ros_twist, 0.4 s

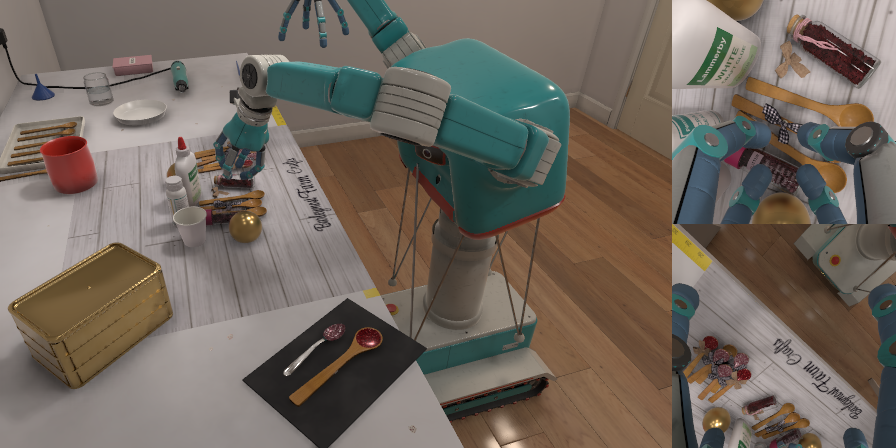R 352 -181 270, 0 0 -100, 0 100 0, 126, tips 0 -73 123, 72 0 123, 0 72 123, -72 0 123. L 582 48 92, 33 -23 -92, -58 -82 0, 28, tips 0 21 123, 20 0 123, 0 -21 123, -21 0 123. Camera 656 960 599, -24 -78 -58, -95 30 0

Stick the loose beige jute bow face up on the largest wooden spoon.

right_twist: {linear: {x: 0.000, y: 0.000, z: 0.000}, angular: {x: 0.00, y: 0.00, z: 0.00}}
right_gripper: {position: 0.126}
right_thumb: {thumb_x: 0.000, thumb_y: 0.000, thumb_z: 0.000}
right_index: {index_x: 0.000, index_y: 0.000, index_z: 0.000}
right_middle: {middle_x: 0.000, middle_y: 0.000, middle_z: 0.000}
right_ring: {ring_x: 0.000, ring_y: 0.000, ring_z: 0.000}
left_twist: {linear: {x: 0.003, y: -0.063, z: -0.054}, angular: {x: 0.00, y: 0.00, z: 0.00}}
left_gripper: {position: 0.029}
left_thumb: {thumb_x: 0.000, thumb_y: 0.000, thumb_z: 0.000}
left_index: {index_x: 0.000, index_y: 0.000, index_z: 0.000}
left_middle: {middle_x: 0.000, middle_y: 0.000, middle_z: 0.000}
left_ring: {ring_x: 0.000, ring_y: 0.000, ring_z: 0.000}
